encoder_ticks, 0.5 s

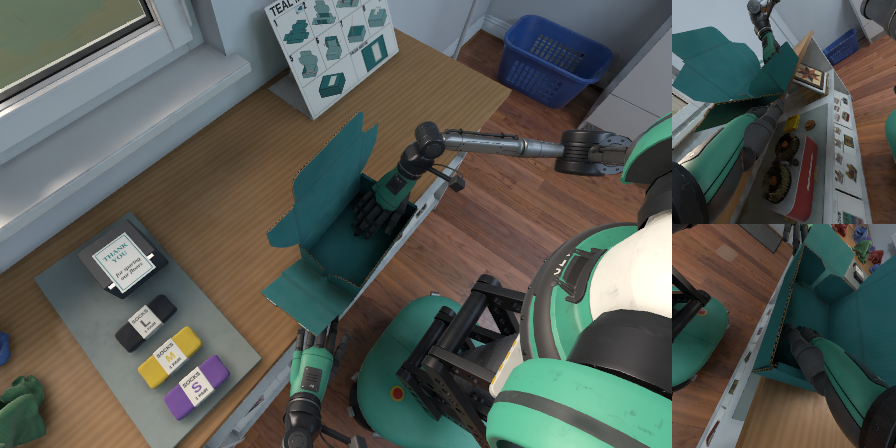R joints 25 38 -39 106 57 -76 -40, 397 -120 787, -1 -21 -98, 17 96 -21, 32, tips 55 104 74, 27 143 97, 4 157 96, -18 147 95, -40 123 85. L joints -30 42 7 107 102 -49 -90, 313 251 743, 23 -28 -93, -43 83 -35, 30, tips 55 -104 74, 26 -141 100, 4 -156 98, -18 -145 97, -40 -123 85. Torso joints 283. Base. Camera 248 317 1545, 27 -37 -89, -77 -64 3
2331,2478,1599,3258,2694,1180,1589,32,55,104,74,27,143,97,4,157,96,-18,147,95,-40,123,85,1704,2523,2123,3269,3207,1493,1022,30,55,-104,74,26,-141,100,4,-156,98,-18,-145,97,-40,-123,85,283,0,0,2048

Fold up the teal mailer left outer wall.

2362,2453,1556,3221,2643,1127,1618,17,55,104,74,26,143,98,3,129,122,-18,147,96,-40,122,86,1805,2538,2073,3211,3200,1465,1043,29,55,-104,74,26,-143,96,5,-153,101,-18,-145,97,-40,-123,85,282,0,0,2048
